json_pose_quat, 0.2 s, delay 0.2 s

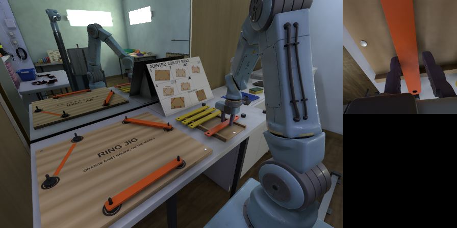R 357 -213 26, 0 0 -100, 100 1 0, 33. Base. Camera 25 400 399, 70 -56 -44, -63 -77 -3
{"arm": {"position": [0.357, -0.213, 0.026], "rotation": [0.002, -0.703, -0.711, -0.001], "gripper": 0.033}, "base": [0.000, 0.000, 0.000]}

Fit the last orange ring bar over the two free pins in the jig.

{"arm": {"rotation": [0.001, -0.703, -0.711, -0.001], "gripper": 0.000}}
